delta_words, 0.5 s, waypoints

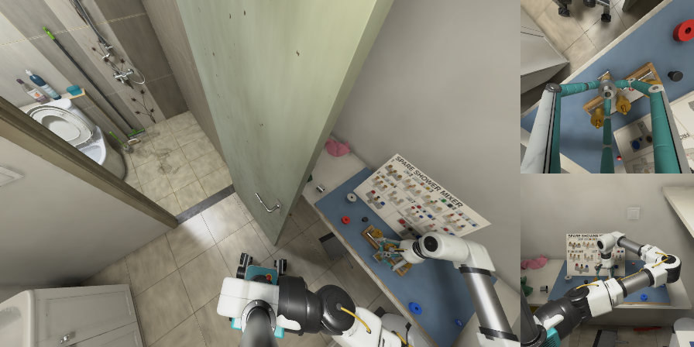R 566 874 82, 0 100 0, 54 -1 84, 31, tips 0 -22 198, 19 11 199, -19 11 198. Base. Camera 1832, -1 86 51, 100 1 0

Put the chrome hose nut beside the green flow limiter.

R left 1 down 20 near 1 close 15t500519494i472483488m528484489 B500500500
